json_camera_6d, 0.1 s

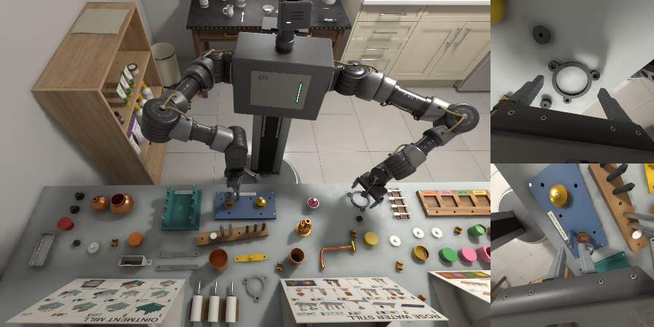R -32 92 1055, 0 55 84, -26 81 -53, 25. L 529 146 1158, -1 54 84, -51 -73 47, 104. Base. Camera 1090, 1 -54 -84
{"right": {"position": [-0.032, 0.092, 1.055], "rotation": [0.966, 0.220, -0.139, -0.260, 0.808, -0.528], "gripper": 0.025}, "left": {"position": [0.529, 0.146, 1.158], "rotation": [-0.862, 0.421, -0.281, -0.506, -0.726, 0.466], "gripper": 0.104}, "base": [0.000, 0.000, 0.000]}

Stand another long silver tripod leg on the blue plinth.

{"right": {"position": [-0.037, 0.102, 1.014], "rotation": [0.939, 0.290, -0.184, -0.343, 0.786, -0.514], "gripper": 0.025}, "left": {"position": [0.529, 0.145, 1.158], "rotation": [-0.862, 0.421, -0.281, -0.506, -0.725, 0.466], "gripper": 0.104}, "base": [0.000, 0.000, 0.000]}
